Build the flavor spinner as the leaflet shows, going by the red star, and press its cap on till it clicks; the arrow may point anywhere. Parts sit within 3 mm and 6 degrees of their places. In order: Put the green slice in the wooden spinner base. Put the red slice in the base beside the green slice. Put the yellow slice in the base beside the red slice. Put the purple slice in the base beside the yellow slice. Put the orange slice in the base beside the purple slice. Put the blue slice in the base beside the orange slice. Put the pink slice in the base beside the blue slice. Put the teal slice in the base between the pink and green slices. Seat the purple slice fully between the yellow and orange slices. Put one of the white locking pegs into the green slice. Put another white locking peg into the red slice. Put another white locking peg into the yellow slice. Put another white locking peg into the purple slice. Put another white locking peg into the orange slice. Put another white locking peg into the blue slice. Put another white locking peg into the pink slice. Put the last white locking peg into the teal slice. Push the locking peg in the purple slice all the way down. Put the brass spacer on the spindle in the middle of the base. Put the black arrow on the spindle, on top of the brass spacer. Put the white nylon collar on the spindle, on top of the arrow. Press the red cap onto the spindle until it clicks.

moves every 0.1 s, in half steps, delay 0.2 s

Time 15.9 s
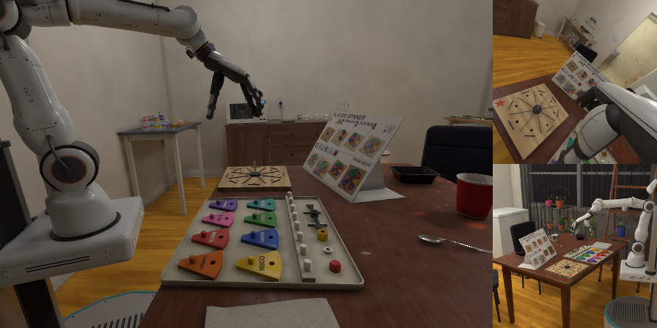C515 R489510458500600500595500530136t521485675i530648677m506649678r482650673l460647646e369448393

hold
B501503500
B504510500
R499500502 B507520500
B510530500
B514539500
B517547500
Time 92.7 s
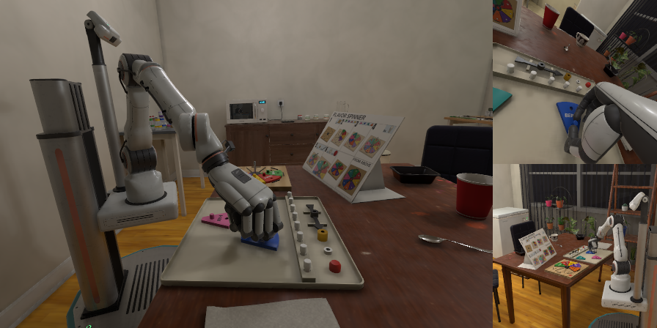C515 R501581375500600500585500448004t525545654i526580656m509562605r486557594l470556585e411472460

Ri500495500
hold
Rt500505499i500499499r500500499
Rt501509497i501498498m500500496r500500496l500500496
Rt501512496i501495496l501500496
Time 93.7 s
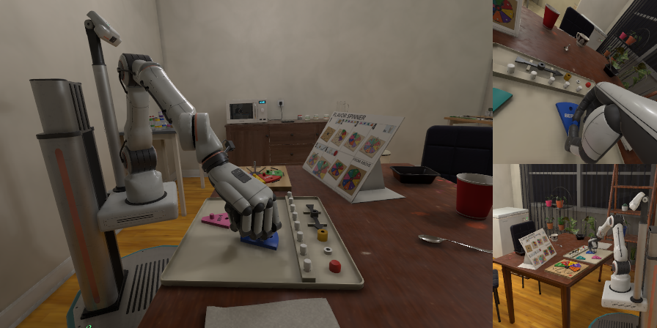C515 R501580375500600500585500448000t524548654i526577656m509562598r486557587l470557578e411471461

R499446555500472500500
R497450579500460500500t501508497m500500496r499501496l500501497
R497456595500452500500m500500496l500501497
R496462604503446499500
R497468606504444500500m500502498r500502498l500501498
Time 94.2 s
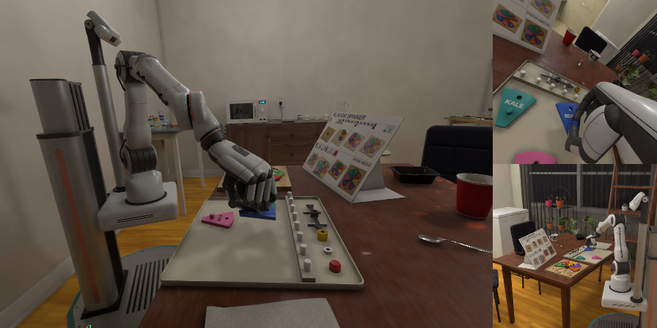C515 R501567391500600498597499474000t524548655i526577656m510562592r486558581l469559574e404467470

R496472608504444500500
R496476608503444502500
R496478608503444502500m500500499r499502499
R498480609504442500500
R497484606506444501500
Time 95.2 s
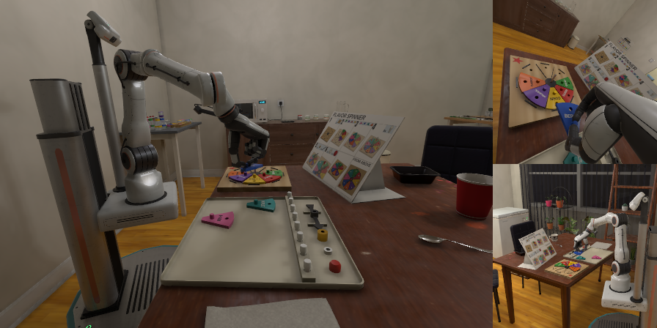C515 R499556450501600498570501572001t524548655i526577656m510564589r485561579l469560572e398464481

R498496609503442502500
R498500609503444502500
R495504610505444503500
R496508608505444503500
R497514606503446502500
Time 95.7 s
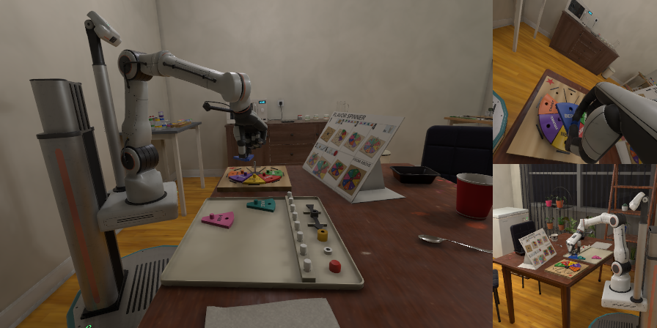C515 R498555480500600498522501597001t524548655i526577656m510564589r485561579l469560572e403465483

R497524597503450502500
R497536581503458502500
R498546556504470500500
R499552527
R499546506
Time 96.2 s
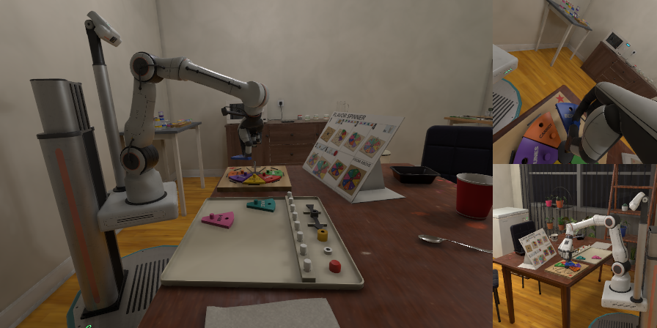C515 R498565504500600499479501598001t524548655i526577656m510564589r485561579l469560572e412467486

R498532499502500501500
R498516499
R497506501
R498500499
hold
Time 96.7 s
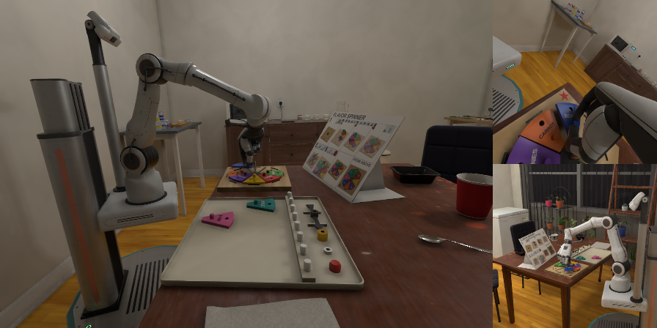C515 R498571504499600500479500598001t524548655i526577656m510564589r485561579l469560572e416468485

hold
hold
hold
R499498497
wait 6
R498506499505500503500
R499514497509500508500
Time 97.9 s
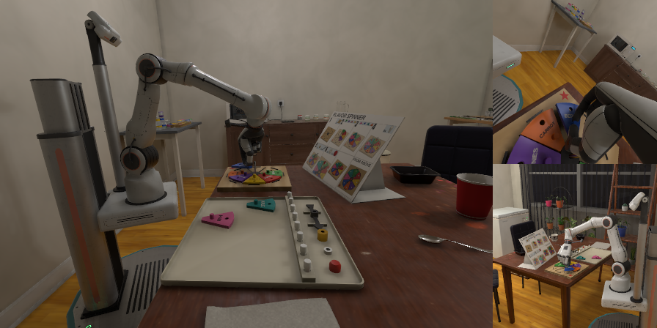C515 R498571504500600500479500598001t524548655i526577656m510564589r485561579l469560572e416468485

R500518496512502511500
R501516498510502510500
R501512498506500506500
R500510500
R499506497
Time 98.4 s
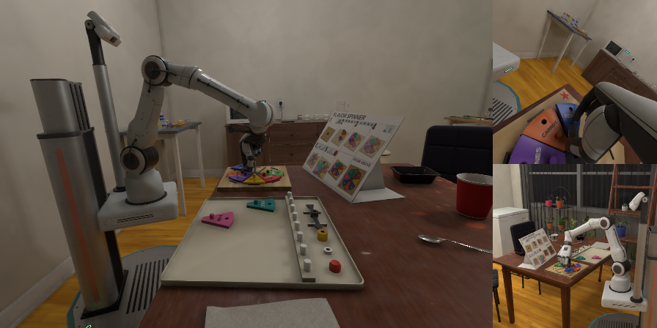C515 R498575504492599508480490597001t524548655i526577656m510564589r485561579l469560572e423471483

R500502496498500496500
R501502498492500493500
R497502501491500492500
R497500501
R498498499499500497500
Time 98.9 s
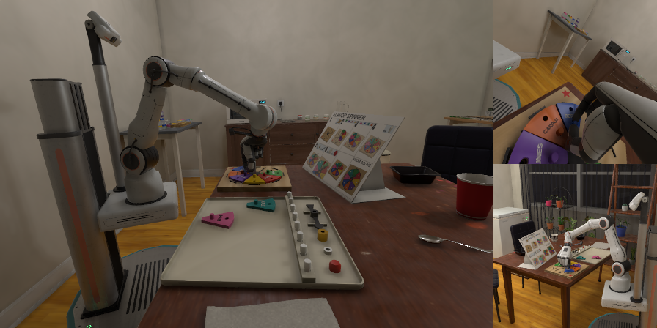C515 R498577503495600504479495598000t524549654i526577656m510564589r485561579l469560572e421470484

hold
hold
Rt501504499i501496498
Rt500500499i500499500
R497498501t500499500i500501500
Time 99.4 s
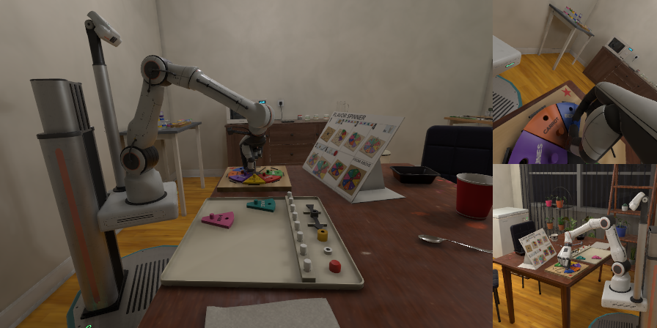C515 R498577503496600504479496598001t524548655i526577656m510564589r485561579l469560572e420470484

Rt500498500i500501500
R498498499t500498500i500502500
R498496499t500497500i499503500
R500486500t500493500i498511499m500499506r500498505l501498505
R498476496500502500500t501496500m499499508
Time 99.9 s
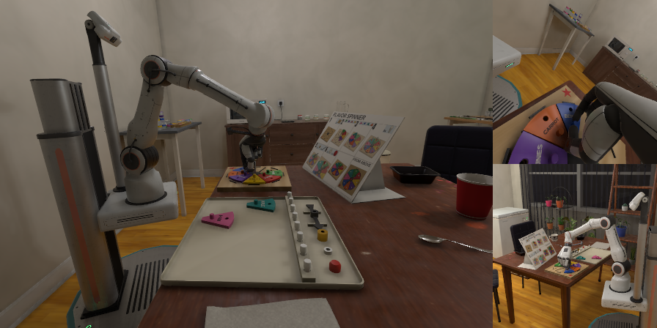C515 R498577503497600504479496598005t524545655i526580657m510564589r485561579l469560572e420470484

R494468478500514500500t501500500i499507500m499501510r500497510l501497508
R488464456500528500500m499500509l500499505
R480468434500544500500t500502500m500499507r500500505l500500504
R477478415500556500500m500499505r500500503l501500502
R474486409498560499500r500500503l501500502
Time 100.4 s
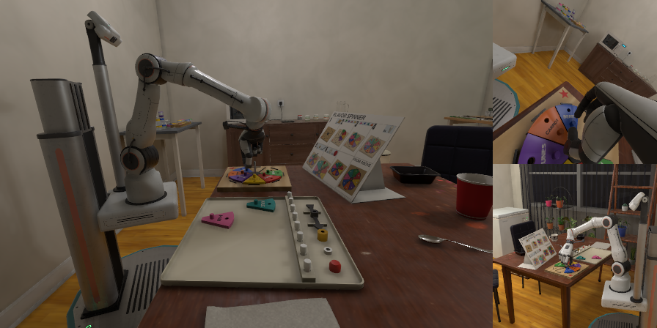C515 R497570496497600504495496600012t525543655i525590657m509563601r486558589l469557580e411467483

R475492407497560501500m500500502l501500502
R475494407496560500500r500499502l500500502
R475496407496560500500l500499502
R475498407496560500500
R476500408495560501500l501499501
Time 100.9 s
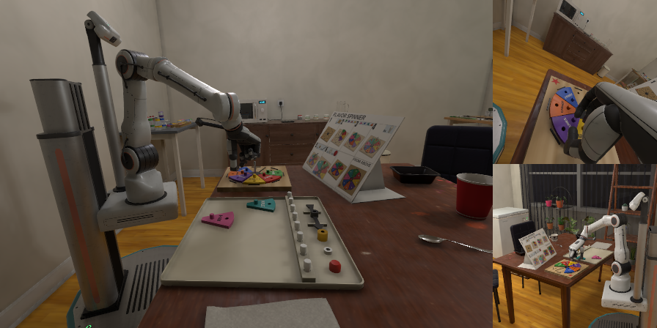C515 R490567471500600505551496586011t525543655i525590657m509561605r486557593l469556583e394464485

R477502406493562501500
R476502408493560501500
R476504408495560501500
R479504407495560501500
R479506407494560503500
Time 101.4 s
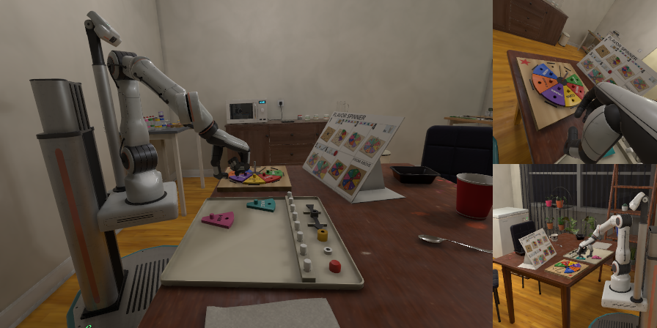C515 R483567445501600503590498543011t525543655i525590657m509561605r486557594l470555585e386463490

R477508406494562503500
R476510408495562501500
R479510412495558501500
R482512418495552501500
R484514427495548501500
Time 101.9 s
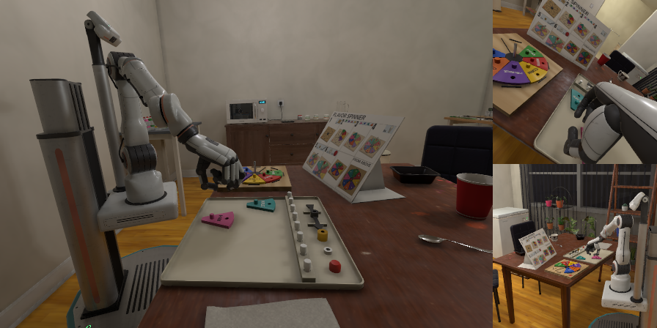C515 R476570417500600502598500480011t525543655i525590657m509561605r486557594l470555585e385463492

R487514442495538501500
R491516456496530500500
R494514471497520501500
R497514485496510502500
R499508493
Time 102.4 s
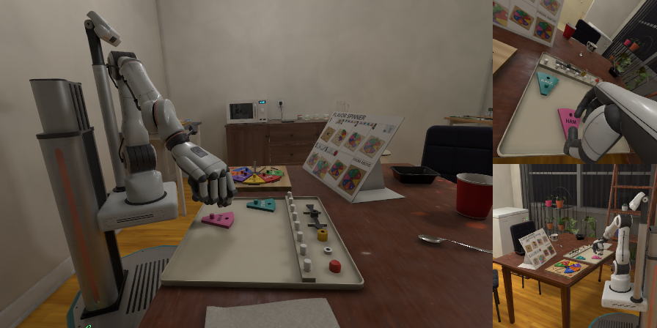C515 R473573403501600501587500450011t525543655i525590657m509561605r486557594l470555585e387463489

R500502500497500501500
hold
hold
hold
hold
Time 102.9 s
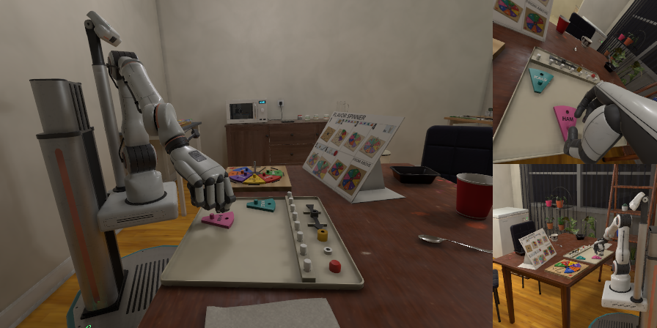C515 R473575401500600500585500448011t525543655i525590657m509561605r486557594l470555585e388463488

R501500503
hold
R502500501
hold
hold
hold
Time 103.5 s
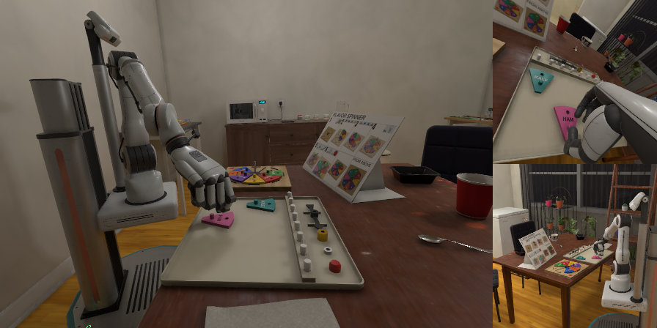C515 R473575401500600500585500448011t525543655i525590657m509561605r486557594l470555585e388463488

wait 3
R497514501
R496528500
R497530501
R500520500
R500512500
hold
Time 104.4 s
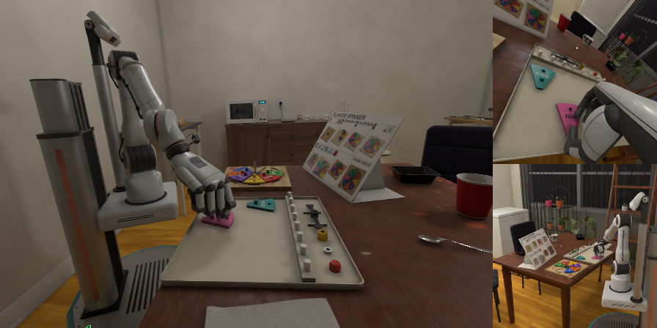C515 R472581401500600500585500448011t525543655i525590657m509561605r486557594l470555585e389463486

hold
Rt500502500i500498500
Rt500505500i501495501
hold
Rt500504500i501496501
Rt500498499i500495500
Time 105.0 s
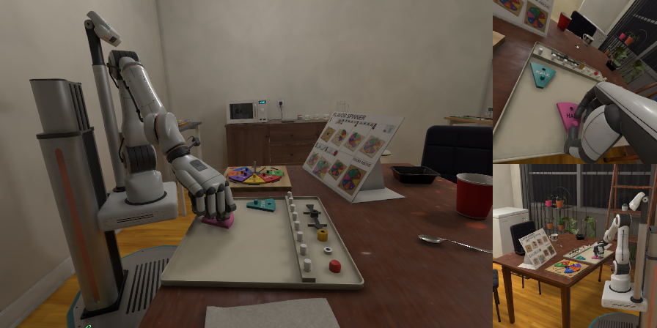C515 R472581401500600500585500447006t525546655i526586657m509562605r486557594l470555585e390463486

Ri500495500
Ri500495500
Rt500499500i500496500
R499500502i500496501
Ri500496501
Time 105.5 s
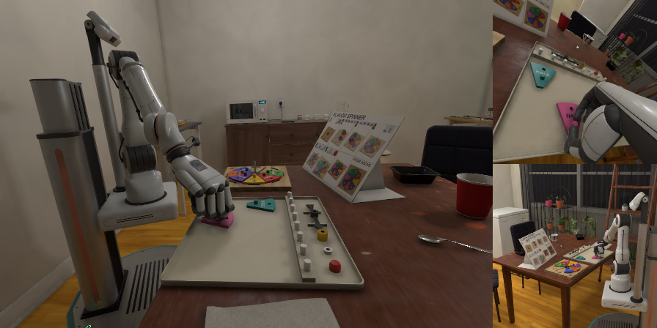C515 R472581401500600500585500447004t525545654i526580656m509562605r486557594l470555585e390463486

Ri501496500
Rt500505499i500498499l500500499
Rt501509498i501497498m500500496r500501496l500501497
Rt501511496i501495496r500500496l501501496
R500498500t501509497m500500495r500500496l501501496
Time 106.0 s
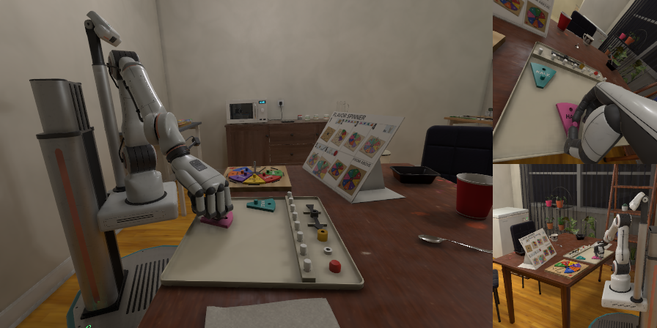C515 R472581401500600500585500448001t524546654i527576656m509562604r486557593l470556584e389463486

R500488500t501509497i501492496m500500495r500500496l501501496
R501474503r500501496
R504458516500494500500m500500496r500501496l500501497
R511448536500484500500m500500496r500501496l500501497
R522444563500474500500
